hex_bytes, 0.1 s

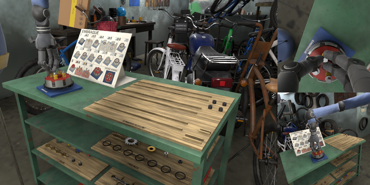R -442 295 1050, 0 100 1, 25 -1 97, 0, tips 0 -12 176, 15 8 176, -15 8 176. Base. Camera 403, 0 37 93, 100 0 0

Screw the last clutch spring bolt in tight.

8028007F5800800800FFF8007E780480080F80B800800800800800800
